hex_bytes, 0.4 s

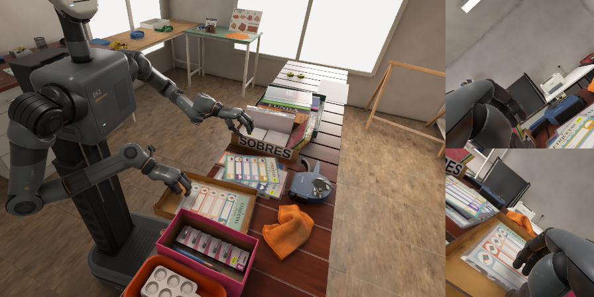R -121 685 596, 36 93 -12, 88 -38 -30, 30, tips 17 23 123, 26 70 125, 6 70 124, -13 40 66. L 117 580 837, 60 76 -26, -70 65 30, 30, tips 17 -23 124, 26 -70 125, 6 -70 125, -13 -40 67. Base. Camera 1662, 3 63 78, 100 -4 0

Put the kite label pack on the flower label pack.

7F287C5D94CE8017FAB03800800800800800800800800800800800800800800800800800800AF1800800800800800800800800800800800800800800800
